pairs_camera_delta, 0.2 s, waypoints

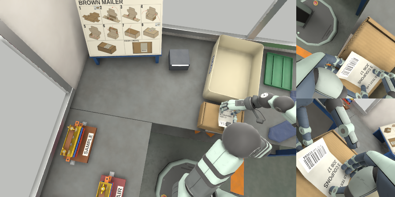R 422 74 946, -6 44 90, -97 -24 5, 40, tips 14 13 104, 18 65 105, 3 65 105, -11 66 102. L 413 121 888, 25 -62 75, 18 -73 -66, 81, tips 12 5 105, 18 -87 105, 3 -89 104, -11 -83 102. Base. Camera 1827, 0 -33 -94

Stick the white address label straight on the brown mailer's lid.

R: position x=+1 y=+4 z=+5 rotation rx=-0.6 ry=+0.1 rz=-0.1 grip=+2 thumb thumb_x=+2 thumb_y=-1 thumb_z=+0 index index_x=+0 index_y=+0 index_z=+0 middle middle_x=+0 middle_y=+3 middle_z=+1 ring ring_x=+0 ring_y=+0 ring_z=+0 | L: position x=+1 y=-5 z=-3 rotation rx=+0.0 ry=+0.9 rz=-0.3 grip=-2 thumb thumb_x=+0 thumb_y=+0 thumb_z=+0 index index_x=+0 index_y=+0 index_z=+0 middle middle_x=+0 middle_y=+5 middle_z=+1 ring ring_x=+0 ring_y=-1 ring_z=+0 | base forward=+0 left=+0 turn_left=+0.0
